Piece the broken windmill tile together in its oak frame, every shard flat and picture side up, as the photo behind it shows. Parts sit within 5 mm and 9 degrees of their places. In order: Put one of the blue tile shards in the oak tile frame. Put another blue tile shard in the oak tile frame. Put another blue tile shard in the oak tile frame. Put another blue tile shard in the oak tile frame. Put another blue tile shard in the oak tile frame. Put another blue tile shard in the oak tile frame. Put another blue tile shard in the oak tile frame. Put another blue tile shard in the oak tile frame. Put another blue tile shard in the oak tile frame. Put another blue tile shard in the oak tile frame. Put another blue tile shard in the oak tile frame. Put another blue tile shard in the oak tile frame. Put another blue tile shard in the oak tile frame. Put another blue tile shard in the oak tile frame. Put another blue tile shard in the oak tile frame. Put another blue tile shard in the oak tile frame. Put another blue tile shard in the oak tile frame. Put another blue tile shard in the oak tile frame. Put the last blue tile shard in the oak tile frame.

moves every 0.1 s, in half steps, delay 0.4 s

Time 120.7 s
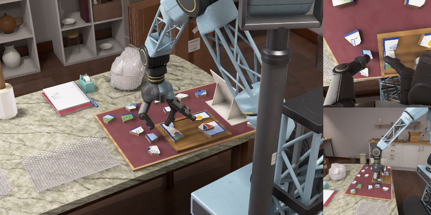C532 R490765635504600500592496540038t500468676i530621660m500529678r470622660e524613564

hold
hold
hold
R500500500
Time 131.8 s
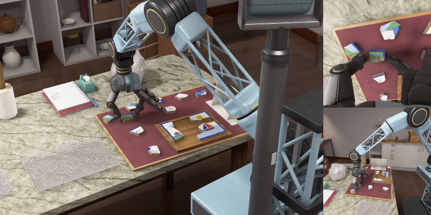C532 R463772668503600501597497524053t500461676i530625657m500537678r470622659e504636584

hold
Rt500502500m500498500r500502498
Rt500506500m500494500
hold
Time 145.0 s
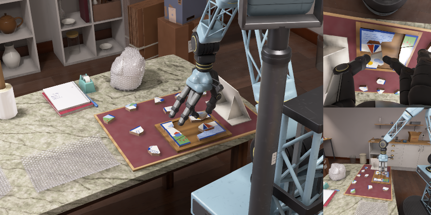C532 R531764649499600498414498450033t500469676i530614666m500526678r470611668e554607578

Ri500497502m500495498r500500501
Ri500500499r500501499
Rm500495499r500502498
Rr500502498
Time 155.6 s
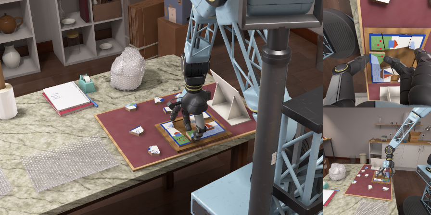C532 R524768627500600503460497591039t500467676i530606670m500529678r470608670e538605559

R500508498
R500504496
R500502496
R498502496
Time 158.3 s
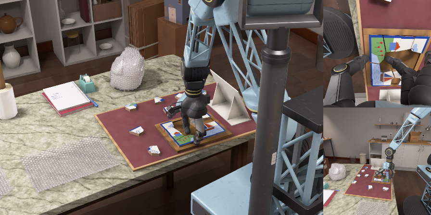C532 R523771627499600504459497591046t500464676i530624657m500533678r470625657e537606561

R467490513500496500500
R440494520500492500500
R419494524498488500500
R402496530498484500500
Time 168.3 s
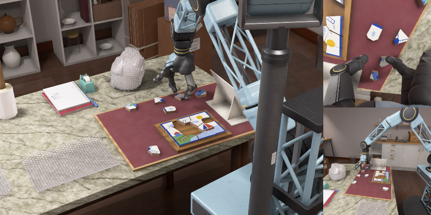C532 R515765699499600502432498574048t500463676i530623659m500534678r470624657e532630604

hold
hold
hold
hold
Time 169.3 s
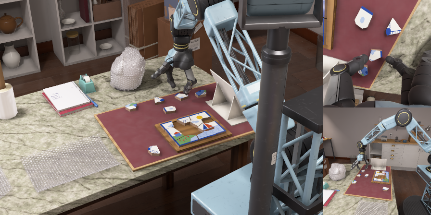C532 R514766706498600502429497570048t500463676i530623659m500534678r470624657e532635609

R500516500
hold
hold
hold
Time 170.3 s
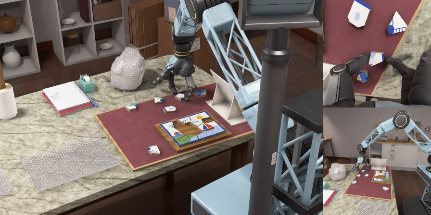C532 R516774706498600502432497573046t500464676i530622659m500533678r470624657e532638612

Rt500503499i500502498m500496499r500498502
Rt500504499i500498502m500495499r500494505
R500498500i500496503m500494499r500493506
R500492500i500495504r500492506
R500478500t500504499i500496503r500492506
R500464500m500496499r500492506
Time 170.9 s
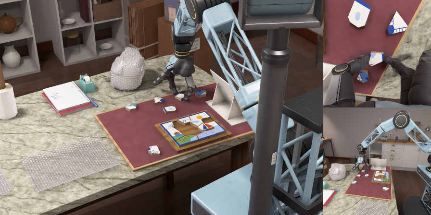C532 R516774706498600502432498573040t500467676i530621660m500530678r470624658e532638612

R499466492500504500500i500502498r500494504
R499480474500508500500i500504497
R495490449500512500500r500499501
R494492425502518500500
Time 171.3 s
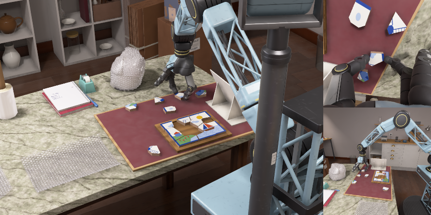C532 R515771706498600502432497573039t500467676i530613667m500530678r470614665e532636610

R494492405502526500500
R491494389502530500500
R492498383500530502500
R492500381500530502500e492456419
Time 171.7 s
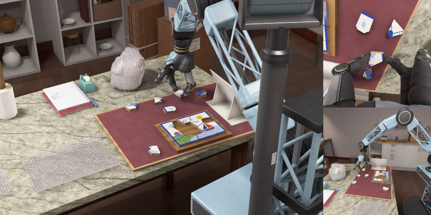C532 R515767698498600503437497578039t500467676i530614666m500530678r470610668e532629602

R493502389500528500500m500495499e490464423
R490504400500526498500t500504499i500500499m500494499r500499500
R494504423500520500500r500498501
R495504445500514500500i500499500r500498501
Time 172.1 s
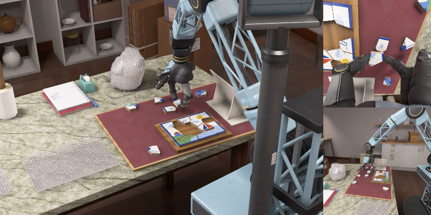C532 R513766674497600505456494590039t500467676i530615665m500530678r470610668e531618584

R497504470498508500500i500502498r500497502
R497502488
Rt500503500i500506496m500496499r500499500
Ri500507495r500502499
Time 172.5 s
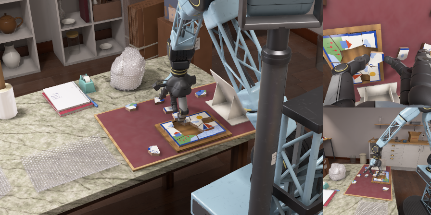C532 R511767655498600507473492596039t500467676i530611668m500529678r470609669e530613572

Ri500507495r500503498
Ri500505496r500503498
hold
hold
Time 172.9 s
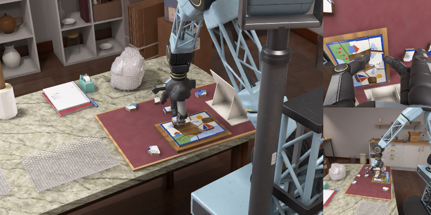C532 R511767652498600507475493597039t500467676i530610669m500529678r470606670e530613572

R502502500504500498500
R502506500506500499500
R500510498
R500512500
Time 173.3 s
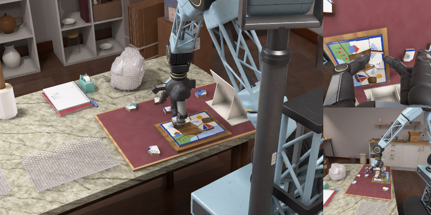C532 R511767652498600506475493597039t500467676i530613667m500529678r470609668e530613572

R500510500
R500508500
R498510504
R495512510
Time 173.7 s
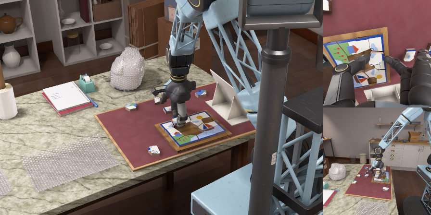C532 R511769652499600509475491596039t500467676i530613667m500529678r470610668e529613572

hold
R500502502
R500500500
hold
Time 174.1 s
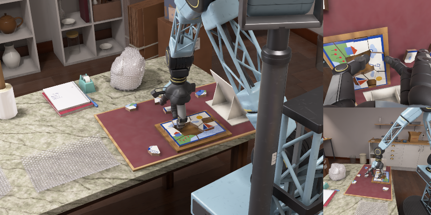C532 R510772653499600509475491596039t500467676i530613667m500529678r470610668e528614574

Rt500503499i500503498m500497499
Rt500501500i500501499m500499500
Rt500499500i500501500m500501500
Ri500499501
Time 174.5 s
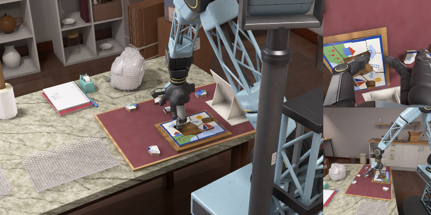C532 R510772653499600509475491596039t500467676i530613667m500529678r470610668e528615574

Rt500498500m500501500
Rt500498500m500502500
Rt500497500m500503500
Rt500497500
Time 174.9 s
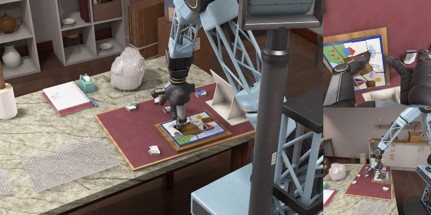C532 R510772653499600509475491596040t500467676i530614666m500530678r470610668e528615574

Rt500497500
Rt500497500
hold
hold
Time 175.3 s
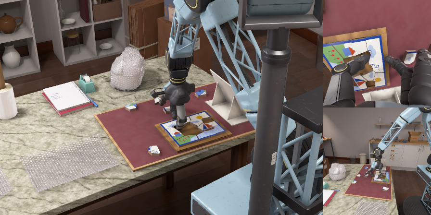C532 R510772653499600509475491596045t500464676i530613667m500533678r470610668e528615574

hold
R500494500t500495500i500503498m500503500r500503498
R500484500i500507494r500509494
R500472500t500498500i500508494r500511492
R500468500500502500500t500501500i500509493r500510492
R497476508500514500500i500509492r500507494
R494488519498530500500i500505495r500505496
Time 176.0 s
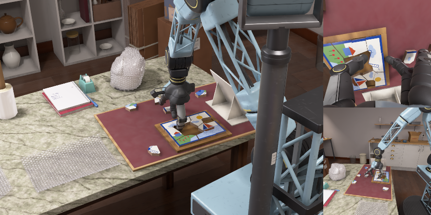C532 R510770653499600509475491596052t500460676i530615665m500535678r470613666e528614573

R491494533498552500500i500503497
R489496545496572500500i500502498
R487496553496586502500
R486500559496594502500e428552517
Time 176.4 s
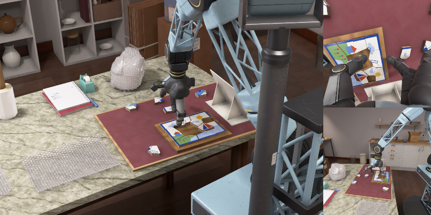C532 R510765655499600509486491599052t500461676i530623659m500536678r470623658e528613571

R486500559496598502500e426558519
R484502559498596502500
R488504555498588504500
R491506545500576504500
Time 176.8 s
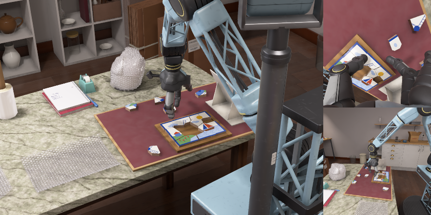C532 R507764666503600505547494588052t500461676i530624657m500536678r470625657e515622574

R493506533500556502500
R494506521500534502500
R499504510500516500500
R500500504
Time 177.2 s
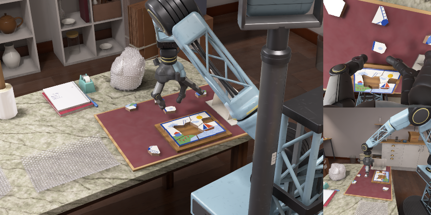C532 R505765678503600501592497540052t500461676i530624657m500536678r470625657e503634580

R500500500502500500500
hold
hold
hold
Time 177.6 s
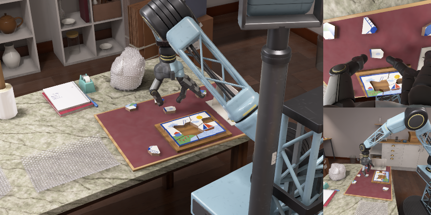C532 R504766681503600500597497524052t500461676i530624657m500536678r470625657e501637581

hold
R500512498
R502526498500498500500
R502534500
R502530500
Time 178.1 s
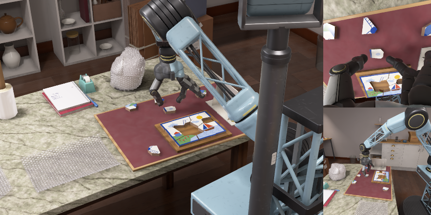C532 R504766681503600501597497524052t500461676i530624657m500536678r470625657e501637581

R500522500e491512507
R500514500e494510503
Re498504502
hold
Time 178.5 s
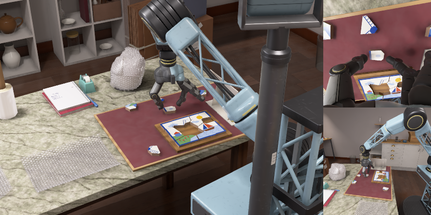C532 R504771680503600501597497525052t500461676i530624657m500536678r470625657e500639584

hold
hold
Rt500502500m500498500
Rt500505500m500495500
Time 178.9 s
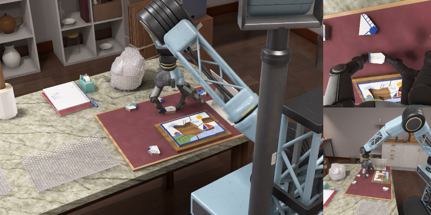C532 R504774680503600501597497525052t500461676i530624657m500536678r470625657e499641584

hold
Rt500505500m500495500
Rt500505500m500495500
Rt500502499m500497499
Rt500504499i500496504m500494498r500496503
Ri500493506r500493506
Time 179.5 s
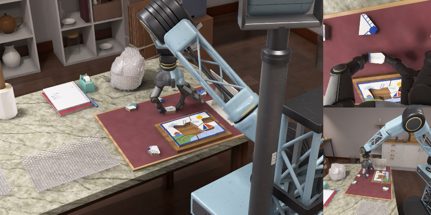C532 R504774680503600501597497525044t500465676i530624657m500532678r470625657e499640584

Rt500505499i500493506m500493499r500493506
R500494500i500492506m500494499r500492506
R500486500i500492506r500492506
R500472500i500492506
R502464500500498500500i500492505r500493504
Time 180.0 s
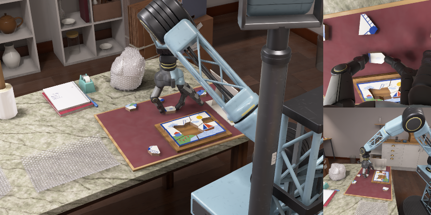C532 R504774680503600501597497525042t500465676i530619662m500530678r470619662e499640584

R506472497500486500500
R511486493500470500500
R519494488500450500500i500498501r500497502
R526496483500434500500e538466498
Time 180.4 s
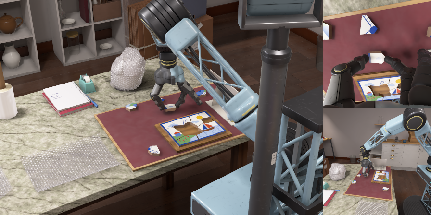C532 R504769680503600501597497525042t500465676i530610668m500531678r470611668e500638582

R532496479502422500500
R534496477502416498500
R536494478502414498500
R534496477500412498500
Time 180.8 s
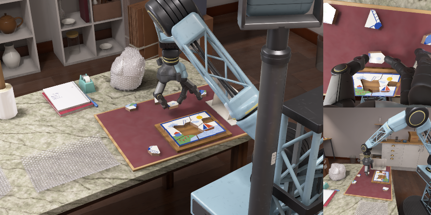C532 R508767678502600502582497558042t500465676i530606670m500531678r470606670e507632582

R534496477500412500500
R536498480502412500500
R536498480502414500500
R532498479500416500500e558474504
